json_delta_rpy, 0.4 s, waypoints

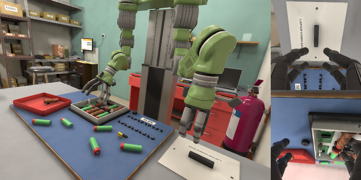R 446 -82 54, 59 -12 -80, 1 99 -14, 124, tips 18 -65 147, 18 74 144, -18 65 147, -18 -65 146. L 471 425 87, 0 0 -100, 100 -2 0, 31, tips 19 24 147, 18 -24 147, -18 -24 146, -18 24 146. Base. Camera 878 488 314, -78 -55 -28, -59 80 9

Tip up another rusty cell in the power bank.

{"right": {"position": {"x": -0.9, "y": -6.7, "z": 4.3}, "rotation": {"roll": -0.5, "pitch": -0.1, "yaw": 0.6}, "grip": 0.85, "thumb": {"thumb_x": 0.0, "thumb_y": 0.2, "thumb_z": -0.1}, "index": {"index_x": 0.0, "index_y": -50.9, "index_z": 4.0}, "middle": {"middle_x": 0.0, "middle_y": 0.0, "middle_z": -0.1}, "ring": {"ring_x": 0.0, "ring_y": -0.9, "ring_z": 0.1}}, "left": {"position": {"x": -0.5, "y": -1.1, "z": 0.7}, "rotation": {"roll": 0.2, "pitch": 0.0, "yaw": 0.5}, "thumb": {"thumb_x": 0.0, "thumb_y": -0.4, "thumb_z": -0.4}, "index": {"index_x": 0.0, "index_y": -0.1, "index_z": -0.1}, "middle": {"middle_x": 0.0, "middle_y": 0.3, "middle_z": -0.2}, "ring": {"ring_x": 0.0, "ring_y": -0.5, "ring_z": -0.1}}, "base": {"forward": -0.6, "left": -0.2, "turn_left": 0.0}}
